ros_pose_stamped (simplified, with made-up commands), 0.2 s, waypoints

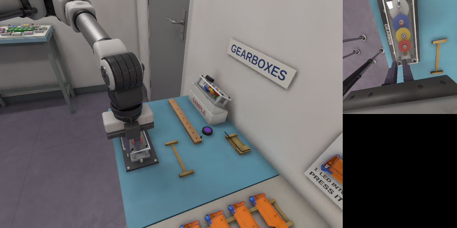R 480 -287 66, 0 0 -100, 78 -62 0, 15. Base. Camera 241 -512 444, 70 33 -63, 47 -88 5
pose: {position: {x: 0.4798, y: -0.2871, z: 0.0661}, orientation: {x: -0.901, y: -0.435, z: 0.001, w: 0.000}}
gripper: {position: 0.0148}
base: {forward: 0.0000, left: 0.0000, turn_left: 0.000}

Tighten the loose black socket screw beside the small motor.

pose: {position: {x: 0.4796, y: -0.2869, z: 0.0658}, orientation: {x: -0.901, y: -0.434, z: 0.001, w: 0.000}}
gripper: {position: 0.0000}
